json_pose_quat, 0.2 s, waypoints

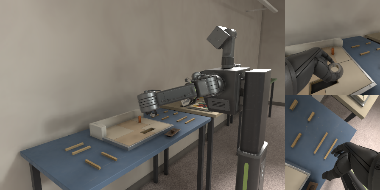R 433 -269 162, 14 76 -64, -11 -63 -77, 61, tips 13 2 105, 17 76 106, 3 76 105, -11 77 102, -24 79 90. L 512 91 123, 0 -62 -78, -100 0 0, 20, tips 11 -15 104, 12 -58 106, 5 -38 52, -9 -36 47, -18 -35 43. Base. Camera -348 1181 527, 65 -74 -19, -75 -66 -2
{"right": {"position": [0.433, -0.269, 0.162], "rotation": [0.424, -0.901, 0.081, -0.038], "gripper": 0.061, "thumb": [0.013, 0.002, 0.105], "index": [0.017, 0.076, 0.106], "middle": [0.003, 0.076, 0.105], "ring": [-0.011, 0.077, 0.102], "little": [-0.024, 0.079, 0.090]}, "left": {"position": [0.512, 0.091, 0.123], "rotation": [0.235, 0.667, -0.667, 0.233], "gripper": 0.020, "thumb": [0.011, -0.015, 0.104], "index": [0.012, -0.058, 0.106], "middle": [0.005, -0.038, 0.052], "ring": [-0.009, -0.036, 0.047], "little": [-0.018, -0.035, 0.043]}, "base": [0.000, 0.000, 0.000]}

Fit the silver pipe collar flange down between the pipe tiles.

{"right": {"position": [0.432, -0.269, 0.162], "rotation": [0.424, -0.901, 0.081, -0.037], "thumb": [0.013, 0.002, 0.104], "little": [-0.024, 0.080, 0.090]}, "left": {"position": [0.530, 0.086, 0.124], "rotation": [0.231, 0.679, -0.655, 0.237], "gripper": 0.005, "thumb": [0.012, -0.029, 0.101], "index": [0.014, -0.044, 0.101], "ring": [-0.009, -0.035, 0.047]}}
